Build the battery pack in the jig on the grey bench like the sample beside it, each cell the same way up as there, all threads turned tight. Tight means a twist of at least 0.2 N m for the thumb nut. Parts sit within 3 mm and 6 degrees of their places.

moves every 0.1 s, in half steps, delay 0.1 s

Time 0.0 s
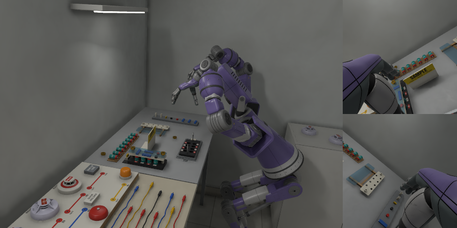C521 R548610704500600500401500512096t515488623i521606624m504606625r487607622e629595738 L523614600500600500599500487096t515512623i521394624m504394625r487393622e559617543

hold
R500496500 L500496500
R503486499e503488499 L502486501e502488501
R503474499e507472499 L503474499e504476500
R503464499e508460497 L503464499e506464501
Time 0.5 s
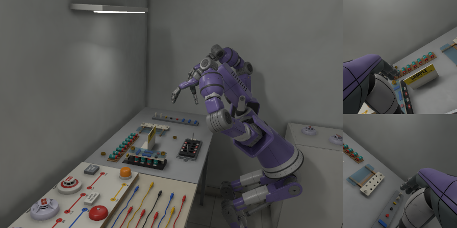C521 R548608703500600500401500512096t515488623i521606624m504606625r487607622e629594738 L523612600500600500599500487096t515512623i521394624m504394625r487393622e560616544

R502456501e507456494 L503456499e505460502
R500448500e506452492 L502448501e503456508
R500450500e505452494 L500448500499500502500e503456508
R500454500e506454496 L500454500e505458504
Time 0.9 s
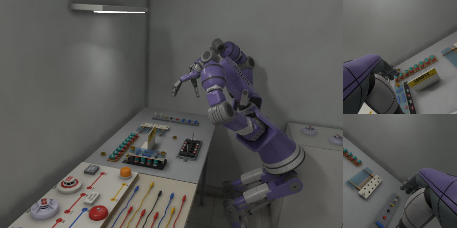C521 R548598703500600500401500512096t515488623i521606624m504606625r487607622e630584737 L524602600500600500599500487096t515512623i521394624m504394625r487393622e561608545

R500458500499500502500e505456498 L500460500e505460502
R500458500e505458498 L500460500e505460502
R500460500e502458496 L500458500e503462503
R500462500e502458496 L497460501e504462502
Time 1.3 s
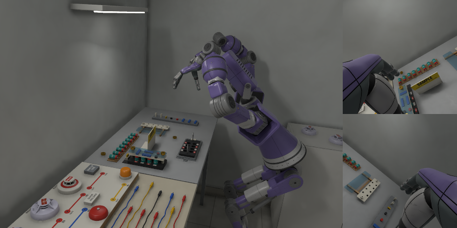C521 R549589704499600500401499512096t515488623i521606624m504606625r487607622e631575736 L524593599499600500599501487096t515512623i521394624m504394625r487393622e562599545

R500460500e502458496 L497460501e504460502
R500458500e502458496 L500460500e504460502
R500458500e502456496 L500458500e504460502
R500456500e502454495 L500456500e504458502
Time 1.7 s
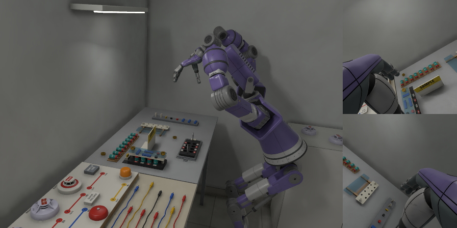C521 R549580703499600500401499512096t515488623i521606624m504606625r487607622e632566735 L524584600499600500599501487096t515512623i521394624m504394625r487393622e562590546

R497456501e501454494 L500454500e504458502
R498456499e500456496 L500456500e503460503
R500456500e502456496 L500458500e503460503
R500458500e502456496 L498458499e504460502
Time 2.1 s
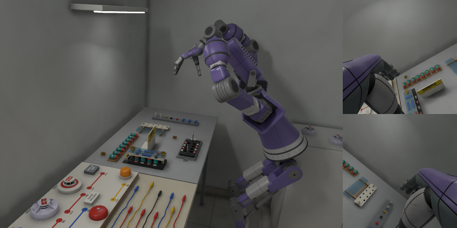C521 R548570703499600500401499512096t515488623i521606624m504606625r487607622e632556734 L523574600499600500599501487096t515512623i521394624m504394625r487393622e563581547

R497466501e501458498 L498464499e504462500
R497474501501500498500e501462503 L497474501501500498500e503468497
R497488501e499478502 L497490501e502484496
Re499492502 L497498501
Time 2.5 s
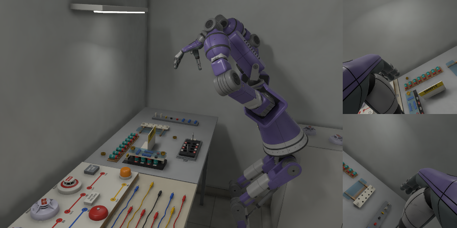C521 R548563704500600500401500512096t515488623i521606624m504606625r487607622e632547734 L523568600500600500599500487096t515512623i521394624m504394625r487393622e564573547

hold
hold
hold
R500498500 B501500503
B506500511
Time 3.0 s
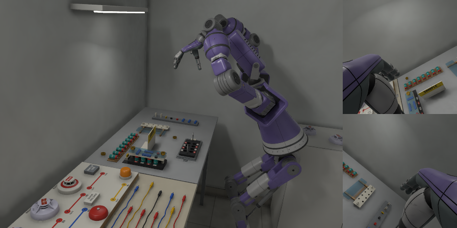C521 R548564704500600500401500512096t515488623i521606624m504606625r487607622e632546734 L523568600500600500599500487096t515512623i521394624m504394625r487393622e564573547

B514501524
B523502539
R492502499 L492502499 B530503552
B535504561
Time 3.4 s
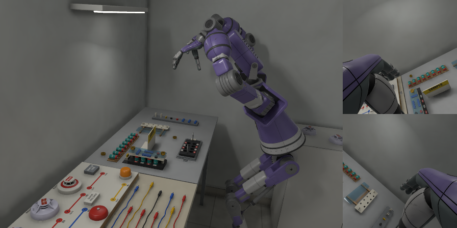C521 R539563698499600500400499505096t515488623i521606624m504606625r487607622e620546733 L521568592500600500600500494096t515512623i521394624m504394625r487393622e565573542

B539505569
B541506573
B543506575
B543506576
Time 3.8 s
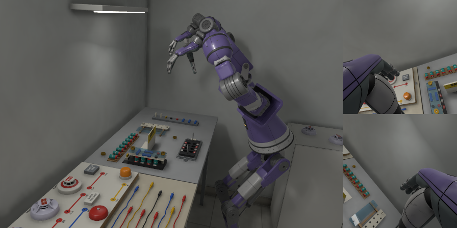C521 R512564675500600500401500486096t515488623i521606624m504606625r487607622e585546726 L515568568500600500599500513096t515512623i521394624m504394625r487393622e568573528

B540505572
B538504567
B533504559
B527503548
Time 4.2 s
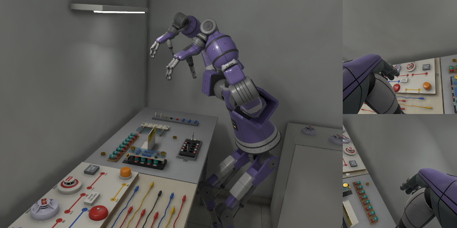C521 R488564645500600500406500465096t515488623i521606624m504606625r487607622e549546711 L514568541500600500594500535096t515512623i521394624m504394625r487393622e575573513

B520502535
B512501521
B504500509
hold
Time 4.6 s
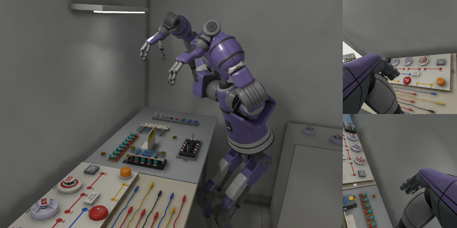C521 R479564627500600500411500455096t515488623i521606624m504606625r487607622e532546700 L516568527500600500589500545096t515512623i521394624m504394625r487393622e580573506

hold
hold
hold
hold
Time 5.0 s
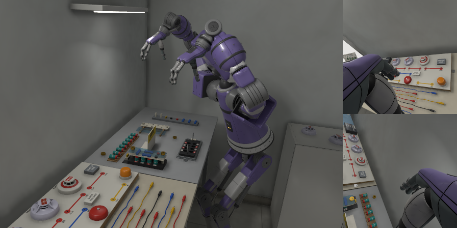C521 R479563627500600500411500454096t515488623i521606624m504606625r487607622e532546700 L517568527500600500589500545096t515512623i521394624m504394625r487393622e581573506

hold
L502502501
L505510498502504501500e517504492
L511524494504508500500e533510484
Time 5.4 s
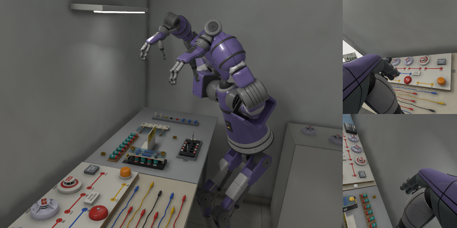C521 R479564627500600500411500454096t515488623i521606624m504606625r487607622e532546700 L517568527500600500589500545096t515512623i521394624m504394625r487393622e581573506

L524542491508512501500
L534560489513518501500
L541578483517524501500
L547592479519528502500
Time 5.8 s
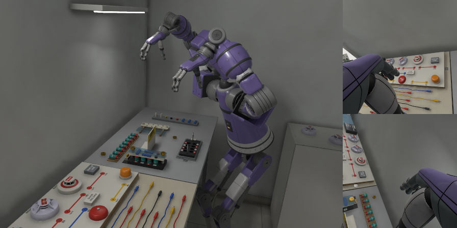C521 R479564627500600500411500454096t515488623i521606624m504606625r487607622e532546700 L521577526500600505593498537096t515512623i521394624m504394625r487393622e589579501

L553602480521532503500
L556608479523534502500
L557610480523534502500
L556610479523534502500
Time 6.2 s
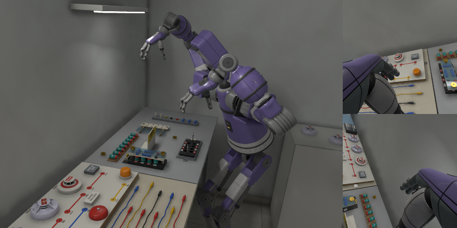C521 R479564627500600500411500454096t515488623i521606624m504606625r487607622e532546700 L532598522501598520599496514096t515512623i521394624m504394625r487393622e610597496

L553604480521532503500
L548598480519530502500
L543586482517526501500
L535572485514522502500
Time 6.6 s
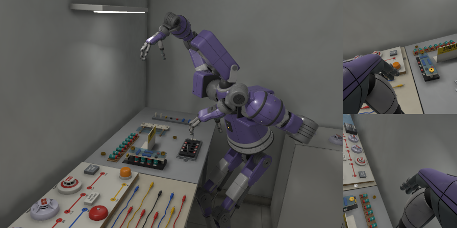C521 R479563627500600500411500454096t515488623i521606624m504606625r487607622e532546700 L544620519505594534599498490096t515512623i521394624m504394625r487393622e633604501

L526552490510516502500
L516532494504510500500
L508516497503506499500
hold
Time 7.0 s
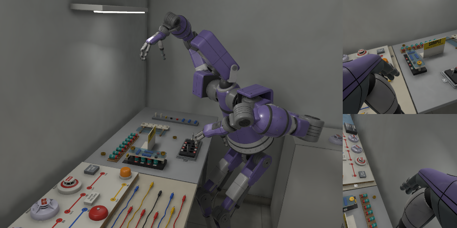C521 R479564627500600500411500454096t515488623i521606624m504606625r487607622e532546700 L550631517509591541598500478096t515512623i521394624m504394625r487393622e639604504

hold
hold
Rm500499500
Ri498500500m500485500r500492501
Ri496500500m500453485r500462496
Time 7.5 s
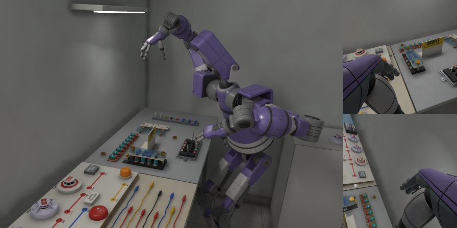C521 R479564627500600500411500454096t515488623i521606624m504606625r487607622e532546700 L550632517510591541597500477096t515512623i521394624m504394625r487393622e639604504

Ri495500500m501445465r502437471
Rm502457453r502446450
Ri498500500m502482464r503472453
Rr501495472
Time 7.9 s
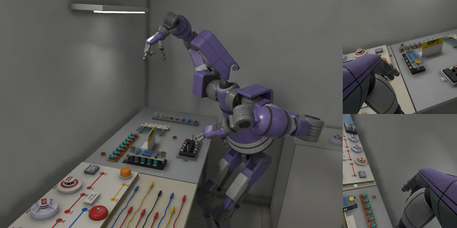C521 R479564627500600500411500454072t515488623i516604624m505546585r489541584e532546700 L550632517510591541597500477096t515512623i521394624m504394625r487393622e639604504

Rm501499494r500500491
Rr500501496
R499500502r500500498
R494502513
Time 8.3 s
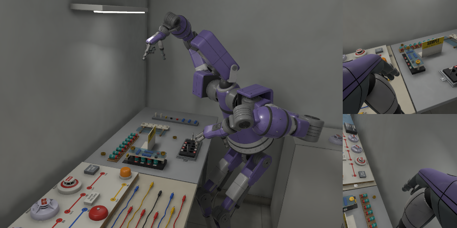C521 R479564627500600500411500454072t515488623i516605624m506544575r490540567e532546700 L550632517510591541597500477096t515512623i521394624m504394625r487393622e639604504

R484504530499502502500
R474510552
R465518572497502501500e502536545
R458528589497504503500e502548554
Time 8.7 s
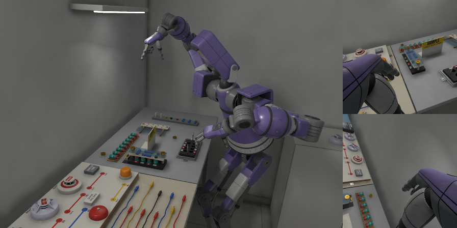C521 R475565635499600499411499455072t515488623i516605624m507544574r490540566e531549704 L550632517510591541597500477096t515512623i521394624m504394625r487393622e639604504

R455540600e499560561
R455558605498500499500e494574563
R455576600499496497500e490586561
R454596591499490497500e484598554
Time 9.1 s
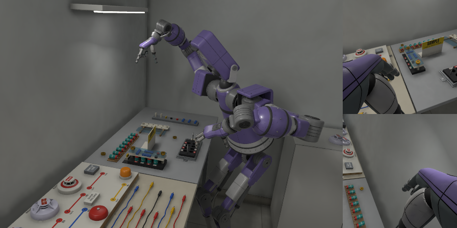C521 R465575656499600496410497456072t515488623i516605624m507544574r490540566e531562716 L550632517510591541597500477096t515512623i521394624m504394625r487393622e639604504

R455614576500486496500e477610547
R461624548502480496500e468612532
R465634519502474495500e462620520
R469636490503468497500e453614501
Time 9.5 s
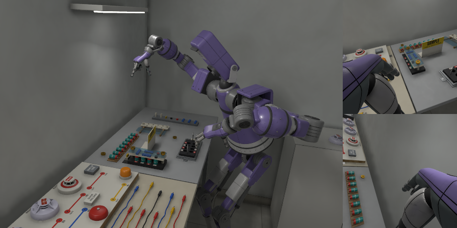C521 R456600670501600496416499445072t515488623i516605624m507544574r490540566e526585726 L550632517510591541597500477096t515512623i521394624m504394625r487393622e639604504

R475634463505462498500e452612489
R482618437504458502500e449602473 Le498504499
R490604419505456504500e447592461
R497590404504456506500e447584452
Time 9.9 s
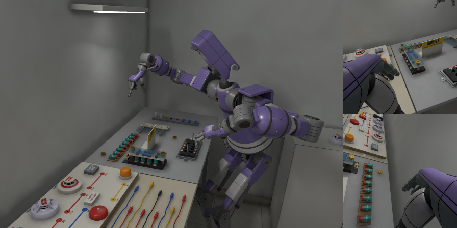C521 R451627660503600499435501424072t515488623i516605624m507544574r490540566e516609724 L550632517510591541597500477096t515512623i521394624m504394625r487393622e639604504

R502570402505458509500e451568447 L500500500
R507556402504460511500e455556445
R510542410502464510500e462544448
R511530426502470510500e471532456
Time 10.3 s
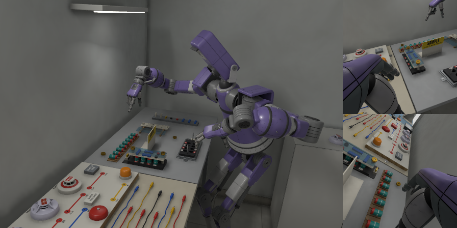C521 R452641639496600502462501408072t515488623i516605624m507544574r490540566e505624713 L550632517510591541597500477096t515512623i521394624m504394625r487393622e639605504

R510518443502476510500e478520466
R508512464500484504500
R505506480499492502500
hold
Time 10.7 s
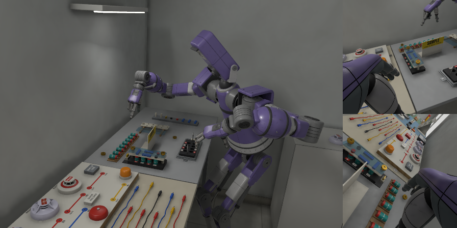C521 R454645629490599502477500403072t515488623i516605624m507544574r490540566e500630705 L550632517510591541597500477096t515512623i521394624m504394625r487393622e639605504

hold
hold
hold
R496506500502500510500t500502501i500498501
R493518501505500522500t500507501i500493501
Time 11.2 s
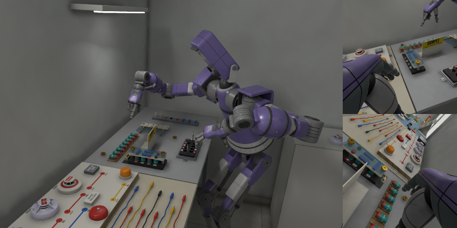C521 R454645628489599502477500403072t515488623i516605624m507544574r490540566e500630705 L550632517510591541597500477096t515512623i521394624m504394625r487393622e639605504

R488554501510502537500t500512501i500489501
R485590500513502545500t500514501i500488501
R487614499510500542500i499487500
R491618500507498534500i499487500
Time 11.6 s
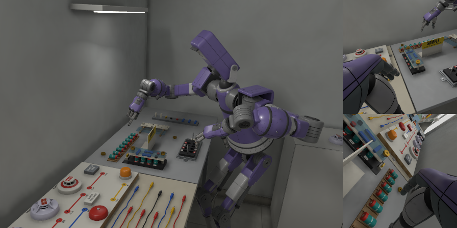C521 R450658628463592510476500403052t515501627i516593625m507544574r490540566e505632709 L550632517510591541597500477096t515512623i521394624m504394625r487393622e639605504

R496602500504500521500t500503498i500488500
R498578499502500510500t500508499i500488500
R500548500t500511500i500488500
R500528500t500511500i500489500
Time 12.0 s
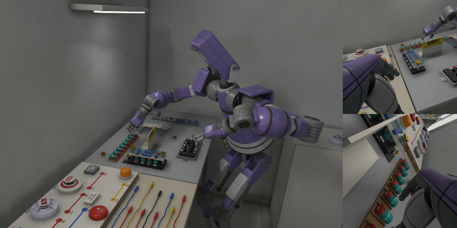C521 R449677629452587512476500403037t515509624i515577625m507544574r490540566e511639712 L550632517510591541597500477096t515512623i521394624m504394625r487393622e639605504

R500512500t500511500i500495500
Rt500510500i500496500
Rt500506500i500499500
Rt501508498i502487497m500500499r500500499
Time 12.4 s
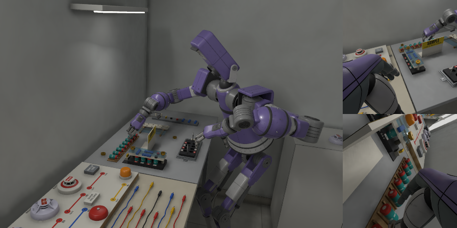C521 R449680629451587512476500403020t515522624i515569625m507544574r490540566e512640712 L550632517510591541597500477096t515512623i521394624m504394625r487393622e639605504

Rt500501500i500499500m499500500r500501500
R500502500t500504499i500496499
R500512500t501515496i502488496m500500498r500500498
R500524500t499500500i500501500m501500500r500499500
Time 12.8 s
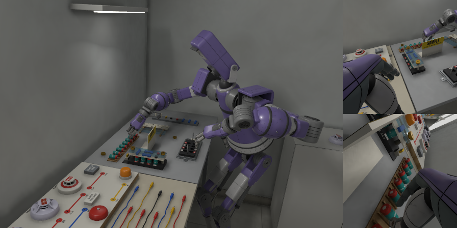C521 R449680629452587512476500403012t516526624i516563624m506544574r490541566e512640712 L550632517510591541597500477096t515512623i521394624m504394625r487393622e639605504

R500528500t499497502i499507502m500500501
R500526500t499492503r500500501
R500522500t500497501i499506501
R500514500
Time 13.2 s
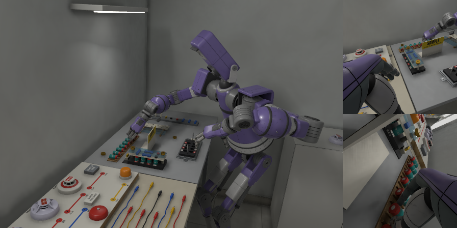C521 R449686629452587512476500403014t515526625i516567626m506544575r490540566e513642711 L550632517510591541597500477096t515512623i521394624m504394625r487393622e639605504

R500508500i499501500
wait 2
Rt501497500
Rt501501500i500499500
Rt500504500
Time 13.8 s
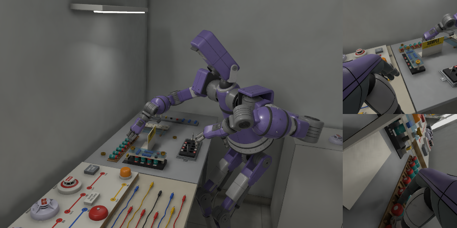C521 R449687628451587511476499403013t514528624i515567625m506544575r490540566e513643711 L550632517510591541597500477096t515512623i521394624m504394625r487393622e639605504

Rt500503501
Rt500501501
Rt501505498i501492498m500500499r500500499
Rm500500497r500500498
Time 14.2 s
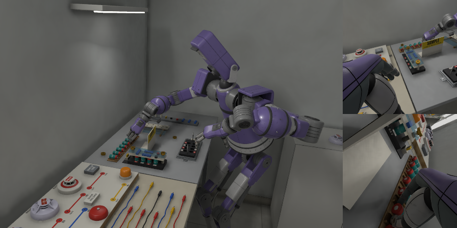C521 R449687628451587511476499403011t514529625i515567626m506544575r490540566e513643711 L550632517510591541597500477096t515512623i521394624m504394625r487393622e639605504

R499500502t501507498i501490498r500500497
R499488502i501492499m500500497
R499470502m500500497r500501498
R503448499498502499500t501507498i501492498r500501498
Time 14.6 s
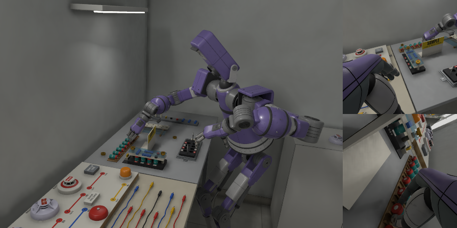C521 R449686628452587512476500403008t515531624i515564625m506544572r490540563e513643711 L550632517510591541597500477096t515512623i521394624m504394625r487393622e639605504

R510432498498502495500t501510498i501491498m500500497r500501497
R527412494493502486500m500500497
R548394491487502475500t501512497i502489497m500500497r500501497
R572398486483502459500t501513496i502487496m500500497r500501497
